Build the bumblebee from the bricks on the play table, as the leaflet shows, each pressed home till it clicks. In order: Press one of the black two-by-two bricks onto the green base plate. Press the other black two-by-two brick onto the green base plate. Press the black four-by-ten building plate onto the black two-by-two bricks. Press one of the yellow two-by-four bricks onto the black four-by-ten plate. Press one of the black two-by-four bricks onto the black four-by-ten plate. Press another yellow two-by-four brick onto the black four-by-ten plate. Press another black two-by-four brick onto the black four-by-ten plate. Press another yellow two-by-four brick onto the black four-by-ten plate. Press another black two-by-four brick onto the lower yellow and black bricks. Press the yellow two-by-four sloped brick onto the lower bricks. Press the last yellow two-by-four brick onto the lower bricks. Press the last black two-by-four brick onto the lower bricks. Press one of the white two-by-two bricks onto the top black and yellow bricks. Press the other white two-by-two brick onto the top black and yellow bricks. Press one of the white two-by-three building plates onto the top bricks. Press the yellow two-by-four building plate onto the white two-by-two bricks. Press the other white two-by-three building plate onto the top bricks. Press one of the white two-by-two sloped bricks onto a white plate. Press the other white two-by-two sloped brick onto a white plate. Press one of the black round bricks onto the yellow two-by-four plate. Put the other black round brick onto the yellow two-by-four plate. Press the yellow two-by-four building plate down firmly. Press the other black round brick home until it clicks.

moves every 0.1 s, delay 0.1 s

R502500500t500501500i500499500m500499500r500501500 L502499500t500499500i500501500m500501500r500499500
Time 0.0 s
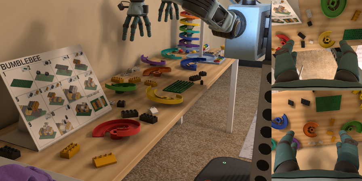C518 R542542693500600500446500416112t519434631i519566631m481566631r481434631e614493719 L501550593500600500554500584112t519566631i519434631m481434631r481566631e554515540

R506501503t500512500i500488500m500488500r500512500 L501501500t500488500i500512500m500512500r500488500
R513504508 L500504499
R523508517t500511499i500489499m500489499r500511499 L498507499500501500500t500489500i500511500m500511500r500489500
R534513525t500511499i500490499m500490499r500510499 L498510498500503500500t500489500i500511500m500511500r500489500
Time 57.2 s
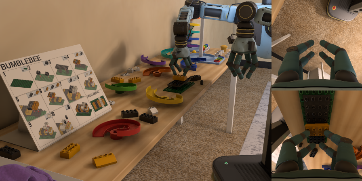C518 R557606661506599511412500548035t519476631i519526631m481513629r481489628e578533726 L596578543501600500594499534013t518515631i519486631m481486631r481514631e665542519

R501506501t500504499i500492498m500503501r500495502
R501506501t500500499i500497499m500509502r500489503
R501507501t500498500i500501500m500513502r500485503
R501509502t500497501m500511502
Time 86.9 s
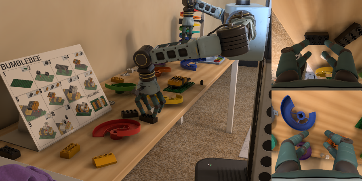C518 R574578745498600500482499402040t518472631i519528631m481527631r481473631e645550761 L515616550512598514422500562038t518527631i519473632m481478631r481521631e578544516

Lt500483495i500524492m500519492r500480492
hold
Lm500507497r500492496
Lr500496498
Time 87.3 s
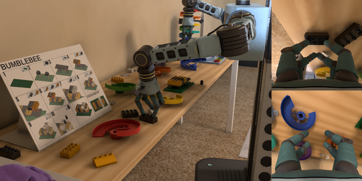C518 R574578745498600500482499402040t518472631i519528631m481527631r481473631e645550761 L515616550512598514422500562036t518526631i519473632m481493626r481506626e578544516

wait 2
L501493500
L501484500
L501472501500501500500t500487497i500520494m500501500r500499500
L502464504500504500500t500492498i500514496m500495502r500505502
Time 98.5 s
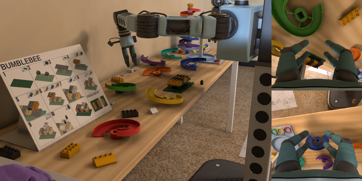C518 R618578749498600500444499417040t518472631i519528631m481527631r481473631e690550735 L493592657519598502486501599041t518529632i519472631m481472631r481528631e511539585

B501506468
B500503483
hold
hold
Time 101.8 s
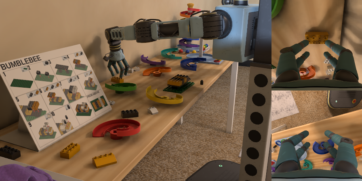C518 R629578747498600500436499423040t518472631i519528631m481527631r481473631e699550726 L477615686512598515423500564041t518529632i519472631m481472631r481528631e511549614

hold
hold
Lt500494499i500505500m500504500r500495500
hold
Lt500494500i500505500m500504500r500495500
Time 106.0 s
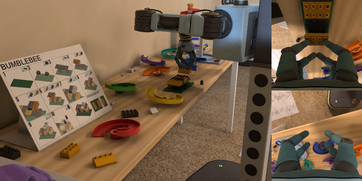C518 R629578747498600500436499423040t518472631i519528631m481527631r481473631e699550726 L565601676507599513412500548035t518525631i519474631m481491627r481507626e510538612

hold
hold
hold
L500502499499500500500
L500505499
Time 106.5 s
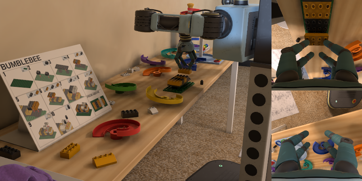C518 R629578747498600500436499423040t518472631i519528631m481527631r481473631e699550726 L565601676507599513412500548035t518525631i519474631m481485629r481514629e510538612

L499509499
L499512499499500500500
L499512498
L499510497
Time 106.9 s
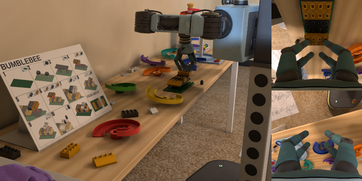C518 R629578747498600500436499423040t518472631i519528631m481527631r481473631e699550726 L564604676507599512412501548035t518525631i519474631m481485629r481514629e510539613

L499508497
L499506497
L500506498t500496499i500508498m500497501r500503501
L500506498t500499500i500503499m500492502r500509502
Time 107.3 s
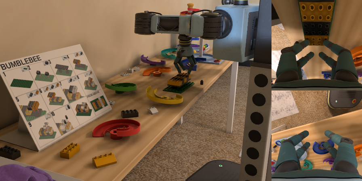C518 R629578747498600500436499423040t518472631i519528631m481527631r481473631e699550726 L564607676507599512412501548035t518524631i519474631m481485629r481514629e510541613

L500507498t500503500i500499500m500489502r500513502
L500509499m500490501
L500510499t500503501
L500512499t500503501
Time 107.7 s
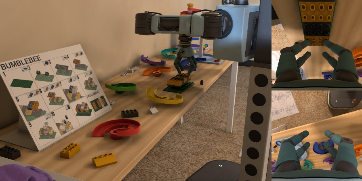C518 R630578747498600500436499423040t518472631i519528631m481527631r481473631e699549726 L564608676507599511412500548035t518525630i519474631m481476631r481524631e510541613

L499513498i500498501
L499513498t500504501
L499513498t500504502i500497501
L499513498i500497502
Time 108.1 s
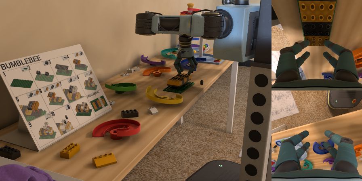C518 R630578747498600500436499423040t518472631i519528631m481527631r481473631e699549726 L564609676506599511412500548036t518526630i519474630m481473631r481527631e510542613

Li500496502
Lt500505503i500496503
hold
L499511498i500495503
L499501498
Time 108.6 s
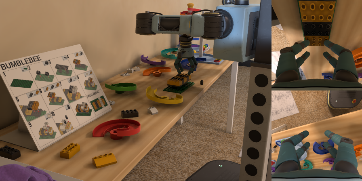C518 R630578747498600501436499423040t518472631i519528631m481527631r481473631e699549726 L564609676505599511412499548036t518526631i519474630m481472631r481527631e511542614

L499488499t501506502
L499475499t501506502i500494502
L499462498t500503500m500499500r500502500
L497454495501498500500t500498499i500500499
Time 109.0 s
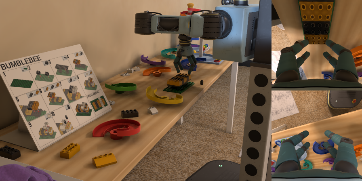C518 R629578747498600500436499423040t518472631i519528631m481527631r481473631e699550726 L564605676507599511412501548045t519531633i519470633m481472631r481527631e510540613

L491450491501497500500t500497498i500502498
L476456481500495500500
L460467470500493499500
L449482460500490499500e489495433
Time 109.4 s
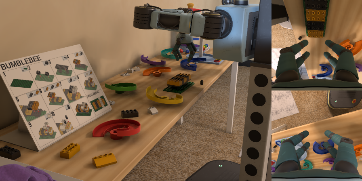C518 R629578747498600500436499423040t518472631i519528631m481527631r481473631e699550726 L561588673506599512411500545042t519529631i519471631m481472631r481528631e509533607

L446493454501489499500
L447500450501488500500
L450503448500488500500
L452504445500487500500
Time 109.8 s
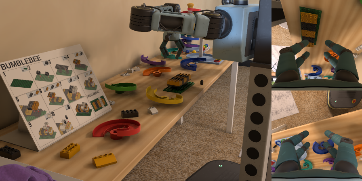C518 R629578747498600500436499423040t518472631i519528631m481527631r481473631e699550726 L542584658506599515406501533041t519529631i519471631m481472631r481528631e506533581

L455504443500487500500
L457504441500487500500
L458504440500487500500
L460504439500488500500
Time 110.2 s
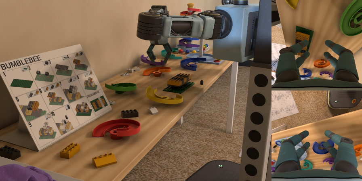C518 R629578747498600500436499423040t518472631i519528631m481527631r481473631e699550726 L526585638504598517402501518041t519529631i519471631m481472631r481528631e515537553

L461503438500488500500
L463503437500488501500e549509456
Re498503501 L464503436500487501500e548510464
L466504435500487501500e548510470
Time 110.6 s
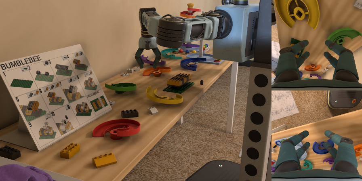C518 R629578747498600500436499423040t518472631i519528631m481527631r481473631e699550726 L512586617502598519400501504041t519529631i519471631m481472631r481528631e532540533

L468503435500487500500e545507475
Re501497499 L472504433500488500500e541507481
L475504431500488500500e540506485
L478506431500489501500e538505488
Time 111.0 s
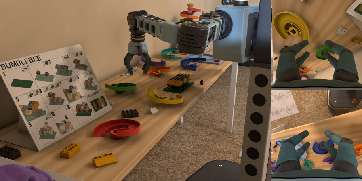C518 R629578747498600500436499423040t518472631i519528631m481527631r481473631e699550726 L501587594499598520401501488041t519529631i519471631m481472631r481528631e549544524

L482510432499490501500e533503491
L487519442499493501500e527505494
L491527454499495500500
L494533472
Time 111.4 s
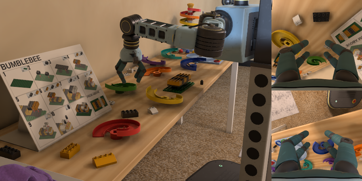C518 R629578747498600501436499423040t518472631i519528631m481527631r481473631e699550726 L494591570496598520403501476041t519529631i519471631m481472631r481528631e561545521

L497534485
L499528495
L501520498
L501511499
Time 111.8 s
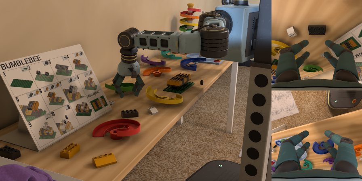C518 R629578747498600501436499423040t518472631i519528631m481527631r481473631e699549726 L492601563496598520403502474041t519529631i519471631m481472631r481528631e564546520

hold
hold
hold
hold
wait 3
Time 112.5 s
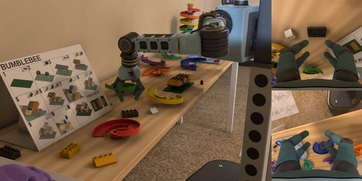C518 R629578747498600501436499423040t518472631i519528631m481527631r481473631e699549726 L493605563496598520403501474041t519529631i519471631m481472631r481528631e564545520

hold
L500500501
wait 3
L501507500
L501514499499499501500e501503500
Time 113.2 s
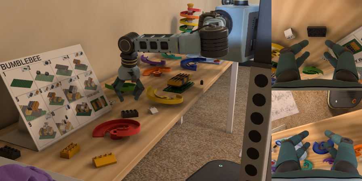C518 R629578747498600501436499423040t518472631i519528631m481527631r481473631e699549726 L492605563496598520403501474041t519529631i519471631m481472631r481528631e564545520

L501520499e501504500
L501520499
L501518499
L501515499
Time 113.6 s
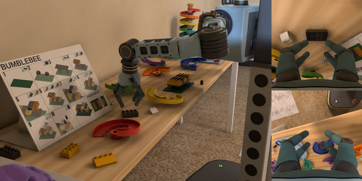C518 R629578747498600501436499423040t518472631i519528631m481527631r481473631e699549726 L493611563495598519404500473041t519529631i519471631m481472631r481528631e564546520

L501511499
L500507500
hold
L500501500
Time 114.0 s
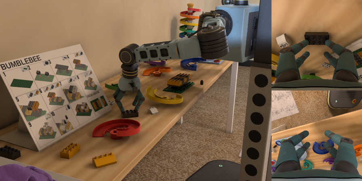C518 R629578747498600501436499423040t518472631i519528631m481527631r481473631e699549726 L493616563495598519404500473041t519529631i519471631m481472631r481528631e563546520

hold
Lt500495500i500504500m500505500r500496500
hold
L501501500i500504500r500496500
Lt500495500i500505500m500504500r500496500
Lm500504500r500496500
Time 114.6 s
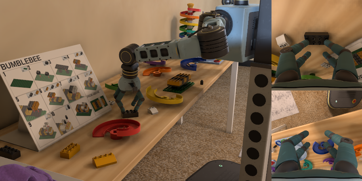C518 R629578747498600501436499423040t518472631i519528631m481527631r481473631e699549726 L493616563495598518404500473037t519526631i519473631m481477631r481524631e563546520

Lt500499500i500501500m500501500r500500501
Lt500494498i500509498m500507498r500493498
Lt500488496i500517495m500514495r500485495
Lt500485495i500522492m500519492r500481492
Li500522493m500514495r500486495
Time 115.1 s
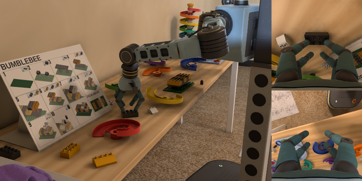C518 R629578747498600501436499423040t518472631i519528631m481527631r481473631e699549726 L493616562495598518404500473037t519526631i519474631m481487628r481514628e563546520

Lm500507498
Lr500497500
Lr500497499
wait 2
L500494500
L500485500
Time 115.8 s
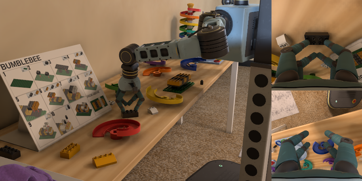C518 R629578747498600501436499423040t518472631i519528631m481527631r481473631e699549726 L493616562495598518404500473037t519526631i519474631m481494626r481507626e563546520

L501473501500503500500t499488497i500518495m500500499r500500499e504499499
L503464504500507500500t499493499i500511497m500494502r500506502e504500499
L508460512500517500500m500493502r500507502
L514461521500526500500t500492498i500513496m500496501r500504501
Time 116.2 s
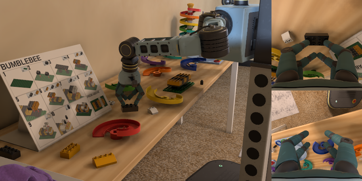C518 R629578747498600501436499423040t518472631i519528631m481527631r481473631e699549726 L493608563495598519403500477035t518525630i519474631m481493626r481508626e564546520

L519468527499535500500t500490498i500515496m500501500r500499500e492499501
L520476530499539500500t500489497i500517495m500505498r500495498e486499503
L520483531500542500500t500488496i500519494m500506497r500493497e483500504
L520488530500543499500t500486496i500522493m500507497r500493497e480499505
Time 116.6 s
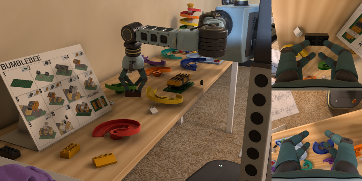C518 R629578747498600501436499423040t518472631i519528631m481527631r481473631e699550726 L499596571502598518401499514035t518525631i519474631m481490627r481511627e562545521

L520490530500543499500m500504498e479498505
L520491529500543500500r500497499e479498506
L520492529500543500500e476498508
L520493529500542500500e475497509
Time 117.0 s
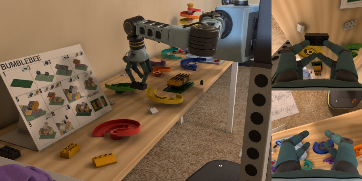C518 R629578747498600501436499423040t518472631i519528631m481527631r481473631e699549726 L506592582511598514422500562035t518525631i519474631m481494625r481507626e555545522

L520494529500542500500e472498512
L520493530500542500500
L520494530501542500500
L521494529501542500500
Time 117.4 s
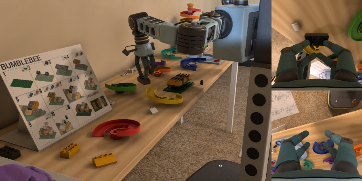C518 R629578747498600501436499423040t518472631i519528631m481527631r481473631e699549726 L512590593516599506464500593035t518525631i519474631m481494625r481507626e545544526

L521495529501542500500
L521495529500542500500
L521495530500542500500
L521495530501542500500
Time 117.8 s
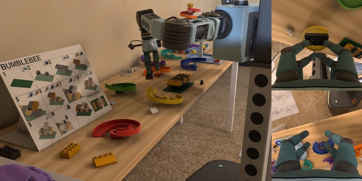C518 R629578747498600501436499423040t518472631i519528631m481527631r481473631e699549726 L520588604516599497517500599035t518525631i519474631m481494625r481507626e533541533

L521496529501542500500
L521496529501542500500
L521496529501542500500
L521496529501542500500e474490541
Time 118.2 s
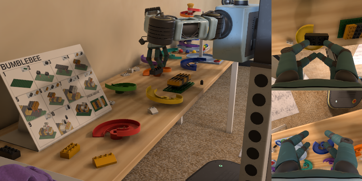C518 R629578747498600501436499423040t518472631i519528631m481527631r481473631e699549726 L527586615512599489564501577035t518525631i519474631m481494625r481507626e521539545

L521497529501542500500e477488544
L521497529501542500500
L522498529501542499500
L522498529501542499500
